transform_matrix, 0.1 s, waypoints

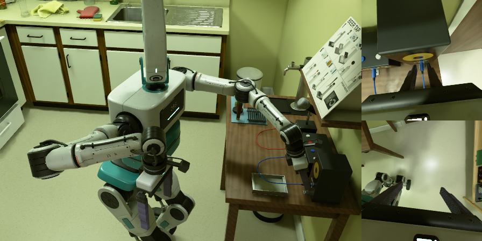R 297 -403 233, 0 0 -100, 0 -100 0, 128. L 694 108 56, 39 14 -91, 33 -94 0, 32. Base. Camera 658 -996 1035, -35 74 -57, 90 44 1
right matrix: 1.000 0.001 0.000 0.297 0.001 -1.000 0.000 -0.403 0.000 0.000 -1.000 0.233; gripper: 0.128
left matrix: 0.861 0.329 0.387 0.694 0.299 -0.944 0.138 0.108 0.410 -0.003 -0.912 0.056; gripper: 0.032
base: 0.000 0.000 0.000

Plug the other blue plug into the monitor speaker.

left matrix: 0.862 0.321 0.393 0.686 0.293 -0.947 0.131 0.105 0.414 0.002 -0.910 0.070
